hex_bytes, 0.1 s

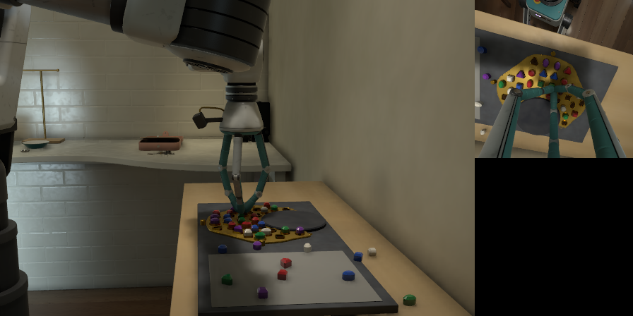R 9 261 932, 0 100 0, 19 0 98, 0, tips 0 -6 200, 5 3 200, -6 3 200. Base. Camera 301, 0 17 98, 100 0 0

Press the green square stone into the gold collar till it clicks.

7FF7F2836800800800FF180083F7E77B67D67D68527CA7DF800800800
